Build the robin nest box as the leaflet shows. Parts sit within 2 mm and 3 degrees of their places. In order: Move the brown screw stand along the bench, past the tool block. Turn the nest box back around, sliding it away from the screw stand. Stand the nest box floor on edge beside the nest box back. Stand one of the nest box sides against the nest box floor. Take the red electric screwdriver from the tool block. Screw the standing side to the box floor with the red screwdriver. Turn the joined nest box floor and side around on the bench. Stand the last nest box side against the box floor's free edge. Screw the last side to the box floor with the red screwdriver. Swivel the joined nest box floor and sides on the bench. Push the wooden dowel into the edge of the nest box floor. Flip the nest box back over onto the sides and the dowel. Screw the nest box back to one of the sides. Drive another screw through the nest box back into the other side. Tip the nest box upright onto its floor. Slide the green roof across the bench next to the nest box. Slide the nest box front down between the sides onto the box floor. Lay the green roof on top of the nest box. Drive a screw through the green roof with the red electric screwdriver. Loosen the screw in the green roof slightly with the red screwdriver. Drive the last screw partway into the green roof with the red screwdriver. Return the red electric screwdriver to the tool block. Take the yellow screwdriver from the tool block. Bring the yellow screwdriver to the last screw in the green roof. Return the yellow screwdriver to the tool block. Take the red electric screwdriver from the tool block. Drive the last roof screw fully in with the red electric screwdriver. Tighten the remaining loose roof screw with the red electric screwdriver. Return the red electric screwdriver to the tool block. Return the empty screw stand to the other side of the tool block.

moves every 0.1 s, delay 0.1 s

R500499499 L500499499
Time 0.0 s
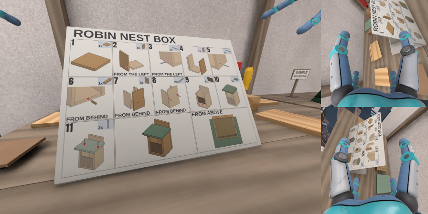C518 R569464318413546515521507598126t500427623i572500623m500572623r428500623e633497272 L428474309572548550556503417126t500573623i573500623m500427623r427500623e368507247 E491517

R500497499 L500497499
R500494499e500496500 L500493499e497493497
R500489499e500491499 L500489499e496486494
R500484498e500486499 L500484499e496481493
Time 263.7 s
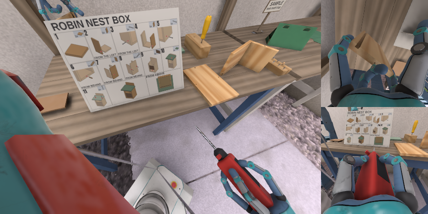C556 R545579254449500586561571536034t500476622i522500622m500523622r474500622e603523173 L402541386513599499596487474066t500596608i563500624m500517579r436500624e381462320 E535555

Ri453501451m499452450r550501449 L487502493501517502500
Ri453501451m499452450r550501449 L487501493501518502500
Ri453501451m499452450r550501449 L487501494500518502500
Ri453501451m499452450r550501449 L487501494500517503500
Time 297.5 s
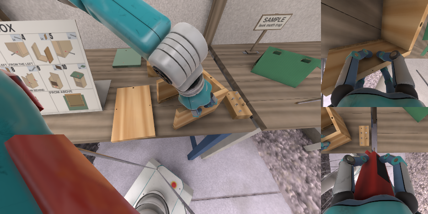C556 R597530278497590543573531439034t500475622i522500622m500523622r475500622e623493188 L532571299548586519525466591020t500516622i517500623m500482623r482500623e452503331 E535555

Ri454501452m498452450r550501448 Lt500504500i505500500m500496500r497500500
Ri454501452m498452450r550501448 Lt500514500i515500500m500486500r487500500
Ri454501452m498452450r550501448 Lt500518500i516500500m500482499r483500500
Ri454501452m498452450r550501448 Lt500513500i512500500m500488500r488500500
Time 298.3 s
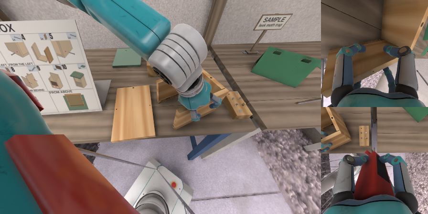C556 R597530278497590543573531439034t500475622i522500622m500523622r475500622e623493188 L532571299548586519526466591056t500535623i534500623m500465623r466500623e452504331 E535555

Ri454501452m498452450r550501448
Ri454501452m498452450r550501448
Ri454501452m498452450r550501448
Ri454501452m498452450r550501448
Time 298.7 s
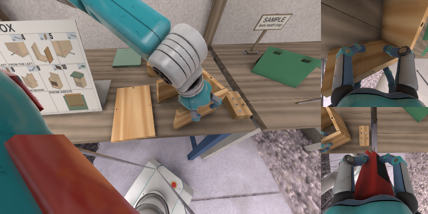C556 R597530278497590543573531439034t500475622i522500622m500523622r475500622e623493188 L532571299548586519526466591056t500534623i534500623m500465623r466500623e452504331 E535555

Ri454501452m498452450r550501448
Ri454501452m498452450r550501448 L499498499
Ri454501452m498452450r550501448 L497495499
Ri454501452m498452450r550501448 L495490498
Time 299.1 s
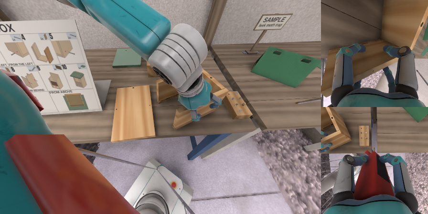C556 R597530278497590543573531439034t500475622i522500622m500523622r475500622e623493188 L532571299548586519526466591056t500534623i534500623m500465623r466500623e451503332 E535555

Ri454501452m498452450r550501448 L492485496
Ri454501452m498452450r550501448 L490480495
Ri454501452m498452450r550501448 L489478495
Ri454501452m498452450r550501448 L489478495
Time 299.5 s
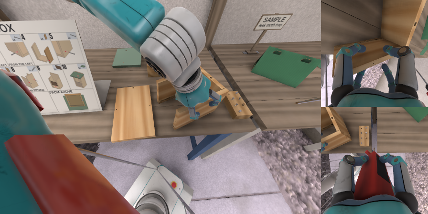C556 R597530278497590543573531439034t500475622i522500622m500523622r475500622e623493188 L528564297548586519526466591056t500534623i534500623m500465623r466500623e449500334 E535555

Ri454501452m498452450r550501448 L491482495
Ri454501452m498452450r550501448 L493487497
Ri454501452m498452450r550501448 L496492498
Ri454501452m498452450r550501448
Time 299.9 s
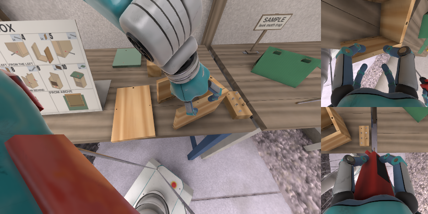C556 R597530278497590543573531439034t500475622i522500622m500523622r475500622e623493188 L525558296548586519526466591056t500534623i534500623m500465623r466500623e448498335 E535555

Ri454501452m498452450r550501448
Ri454501452m498452450r550501448
Ri454501452m498452450r550501448
R497499503499500500500i454501452m498452450r550501448
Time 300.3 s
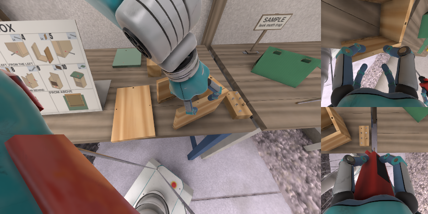C556 R597530278497590543573531439034t500475622i522500622m500523622r475500622e623493188 L525558296548586519526466591056t500534623i534500623m500465623r466500623e448497335 E535555

R493500510497500500500i454501452m498452450r550501448
R486502521493500499500i454501452m498452450r550501448
R482503531490499499500i454501452m498452450r550501448
R478505539488499499500i454501452m498452450r550501448
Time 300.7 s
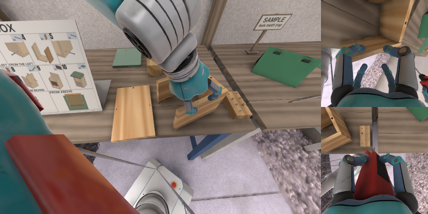C556 R593532285497593536573526437034t500475622i522500622m500523622r474500622e620493202 L525558296548586519526466591056t500534623i534500623m500465623r466500623e448497335 E535555

R475507543487499499500i454501452m498452450r550501448
R473507546486499499500i454501452m498452450r550501448
R473507546486499499500i454501452m498452450r550501448
R476506541488500499500i454501452m498452450r550501448
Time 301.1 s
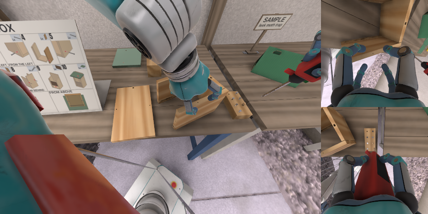C556 R583536303497599516574513434034t500475622i522500622m500523622r475500622e606490230 L525558296548586519526466591056t500534623i534500623m500465623r466500623e448497335 E535555

R480505534490500499500i454501452m498452450r550501448
R485502525493500499500i454501452m498452450r550501448
R490501516495500499500i454501452m498452450r550501448
R495499507t500539469i454501452m498452450r550501448
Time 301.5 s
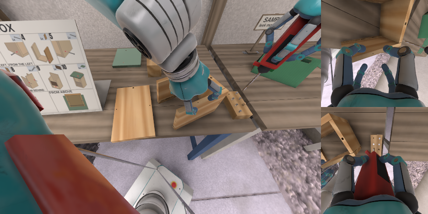C556 R575539317498600502575502433034t500475622i522500622m500523622r475500622e591485246 L525558296548586519526466591056t500534623i534500623m500465623r466500623e448497335 E535555

Ri454501452m498452450r550501448
Ri454501452m498452450r550501448
Ri454501452m498452450r550501448
R500498499i454501452m498452450r550501448
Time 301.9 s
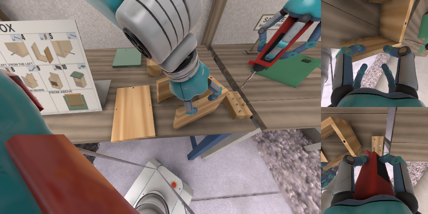C556 R575539318499600500575501433034t500475622i522500622m500523622r475500622e590485247 L525558296548586519526466591056t500534623i534500623m500465623r466500623e448497335 E535555

R500501499i454501452m498452450r550501448
R500505499i454501452m498452450r550501448
R500510498i454501452m498452450r550501448
R500513498i454501452m498452450r550501448
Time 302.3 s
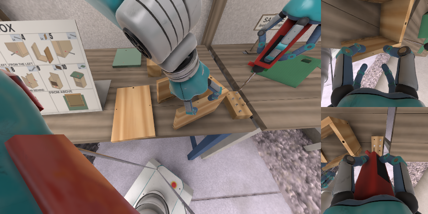C556 R575541318499600501575501433034t500475622i522500622m500523622r475500622e590486246 L525558296548586519526466591056t500534623i534500623m500465623r466500623e448497335 E535555

R501514496501500500500i454501452m498452450r550501448
R501513497i454501452m498452450r550501448
R500508498i454501452m498452450r550501448
R499503499i454501452m498452450r550501448
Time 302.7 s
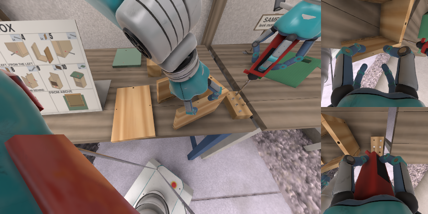C556 R575548317499600501575502433034t500475622i522500622m500523622r475500622e590489245 L525558296548586519526466591056t500534623i534500623m500465623r466500623e448497335 E535555

Ri454501452m498452450r550501448
Ri454501452m498452450r550501448
Ri454501452m498452450r550501448
Ri454501452m498452450r550501448
Ri454501452m498452450r550501448
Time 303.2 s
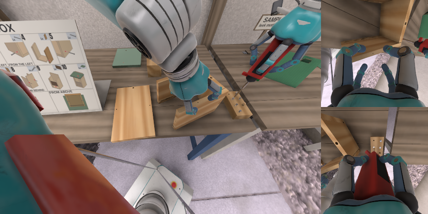C556 R575549317499600501575502433034t500475622i522500622m500523622r475500622e590489245 L525558296548586519526466591056t500534623i534500623m500465623r466500623e448497335 E535555

R499499499i454501452m498452450r550501448
R499500499i454501452m498452450r550501448
R499501499i454501452m498452450r550501448
R500501499i454501452m498452450r550501448
R500501499i454501452m498452450r550501448
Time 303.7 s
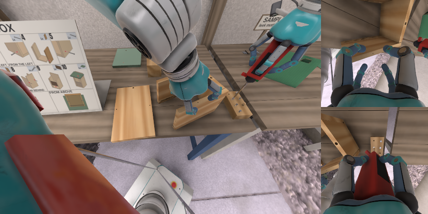C556 R575550317499600501575502433034t500476622i522500622m500523622r474500622e590490245 L525558296548586519526466591056t500534623i534500623m500465623r466500623e448497335 E535555

R499497499i454501452m498452450r550501448
Ri454501452m498452450r550501448
Ri454501452m498452450r550501448
R500497499i454501452m498452450r550501448
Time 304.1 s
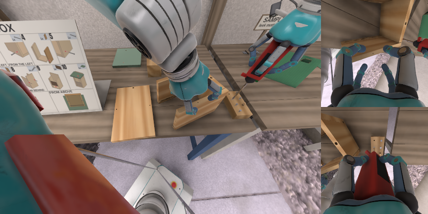C556 R575550317499600501575502433034t500475622i522500622m500523622r475500622e590490245 L525558296548586519526466591056t500534623i534500623m500465623r466500623e448497335 E535555

Ri454501452m498452450r550501448
Ri454501452m498452450r550501448
Ri454501452m498452450r550501448
Ri454501452m498452450r550501448
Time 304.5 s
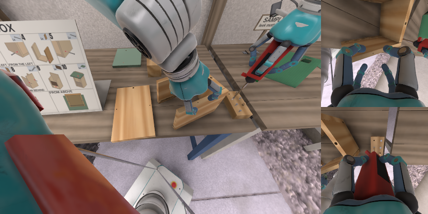C556 R575550317499600501575502433034t500475622i522500622m500523622r474500622e590490245 L525558296548586519526466591056t500534623i534500623m500465623r466500623e448497335 E535555

Ri454501452m498452450r550501448
Ri454501452m498452450r550501448
R500498499500496500500i454501452m498452450r550501448
R500499499500489500500i454501452m498452450r550501448
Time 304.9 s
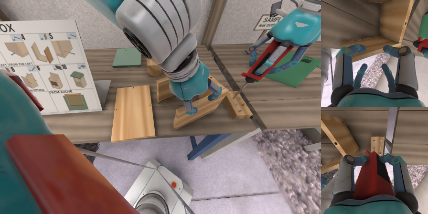C556 R575550317499600501575502434034t500475622i522500622m500523622r475500622e590490245 L525558296548586519526466591056t500534623i534500623m500465623r466500623e448497335 E535555

R498500498501483499500i454501452m498452450r550501448
R498500499501481499500i454501452m498452450r550501448
R500500500500480500500i454501452m498452450r550501448
R500500500500480500500i454501452m498452450r550501448
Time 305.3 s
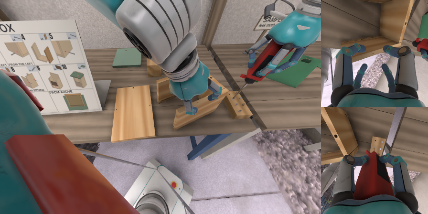C556 R575550317499600502589502454034t500475622i522500622m500523622r474500622e590489246 L525558296548586519526466591056t500534623i534500623m500465623r466500623e448497335 E535555

R499500498501481499500i454501452m498452450r550501448
R499500498501481499500i454501452m498452450r550501448
R499500499500481499500i454501452m498452450r550501448
R499500499500481499500i454501452m498452450
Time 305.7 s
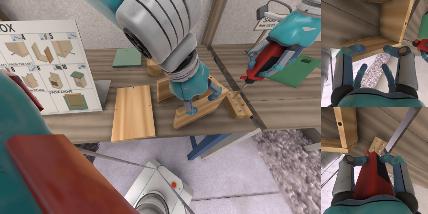C556 R575550317498600502598502478034t500475622i522500622m500523622r475500622e590488245 L525558296548586519526466591056t500534623i534500623m500465623r466500623e448498335 E535555

R499500499500481499500i454501452m498452450
R501500499500481500500i454501452m498452450
R500500499500481500500i454501452m498452450
R499500498501481499500i454501452m498452450
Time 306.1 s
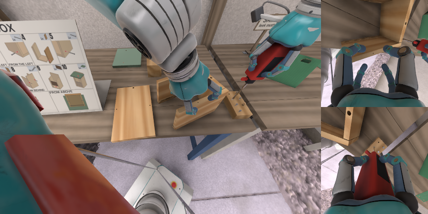C556 R575550317498600501600502507034t500475622i522500622m500523622r475500622e590487246 L525558296548586519526466591056t500534623i534500623m500465623r466500623e448497335 E535555

R499500498501484499500i454501452m498452450
R500500499500492500500i454501452m498452450
Ri454501452m498452450
Ri454501452m498452450
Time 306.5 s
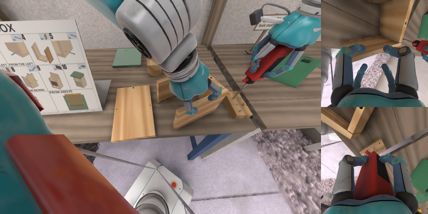C556 R575550317498600502596501528034t500475622i522500622m500523622r475500622e591487246 L525558296548586519526466591056t500534623i534500623m500465623r466500623e448497335 E535555

R500500499i454501452m498452450
Ri454501452m498452450
Ri454501452m498452450
R500497499i454501452m498452450
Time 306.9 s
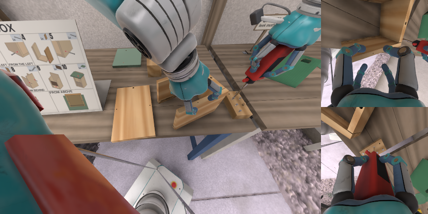C556 R575550317498600502596502528034t500475622i522500622m500523622r475500622e591487246 L525558296548586519526466591056t500534623i534500623m500465623r466500623e448497335 E535555

R500494499i454501452m498452450
R499487499500500499500i454501452m498452450
R498479499i454501452m498452450
R499476499i454501452m498452450
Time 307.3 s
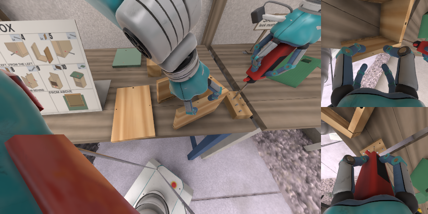C556 R575548316498600501596501528034t500475622i522500622m500523622r475500622e592485245 L525558296548586519526466591056t500534623i534500623m500465623r466500623e448497335 E535555

R499476499i454501452m498452450
R499480499i454501452m498452450
R499485499i454501452m498452450
R499491499i454501452m498452450
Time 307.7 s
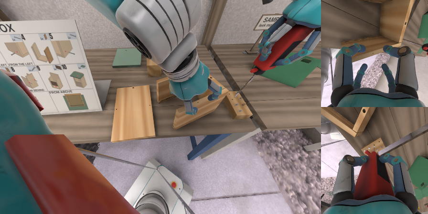C556 R575540316499600501596501528034t500475622i522500622m500523622r475500622e594481245 L525558296548586519526466591056t500534623i534500623m500465623r466500623e448497335 E535555

R499495499i454501452m498452450
Ri454501452m498452450
Ri454501452m498452450
Ri454501452m498452450
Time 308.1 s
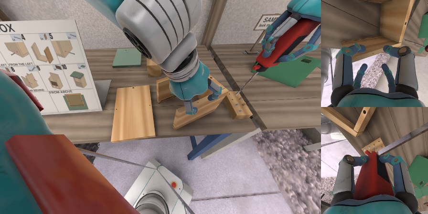C556 R575538317499600501596501528034t500475622i522500622m500523622r475500622e594481245 L525558296548586519526466591056t500534623i534500623m500465623r466500623e448497335 E535555

R498498497500501501500i454501452m498452450
R497499494499502503500i454501452m498452450
R495501488499505506500i454501452m498452450
R491502483498507508500i454501452m498452450
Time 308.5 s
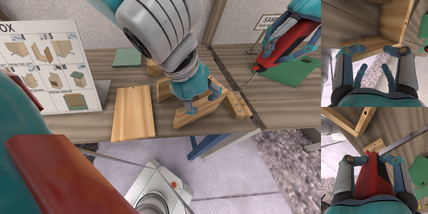C556 R574539316497600501596503527034t500475622i522500622m500523622r475500622e594481245 L525558296548586519526466591056t500534623i534500623m500465623r466500623e448497335 E535555

R488502477498509510500i454501452m498452450
R487502473498511513500i454501452m498452450
R487502471498512514500i454501452m498452450
R486501470498513514500i454501452m498452450e517523472
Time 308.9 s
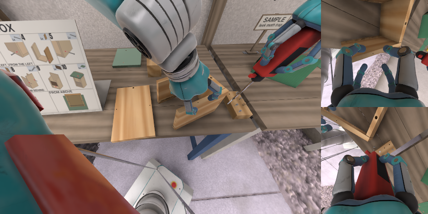C556 R569541307482598500597518514034t500475622i522500622m500523622r475500622e601487237 L525558296548586519526466591056t500534623i534500623m500465623r466500623e448497335 E535555

R486500469499513514500i454501452m498452450
R489499469500512515500i454501452m498452450
R490497469500512515500i454501452m498452450
R489497468501512514500i454501452m498452450
